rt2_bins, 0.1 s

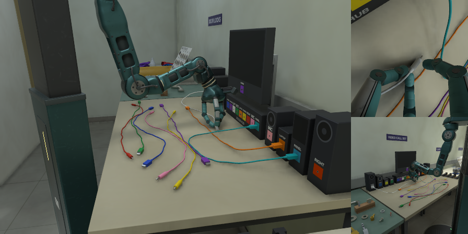R 408 -179 869, -26 -37 -89, -96 13 23, 21, tips 0 -11 153, 32 18 152, -7 4 152. Base. Camera -306 -850 1210, 58 75 -30, 79 -62 -3

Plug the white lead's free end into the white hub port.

0 128 128 128 115 136 128 220 128 127 129 128 128 128 128 128 128 128 128 128
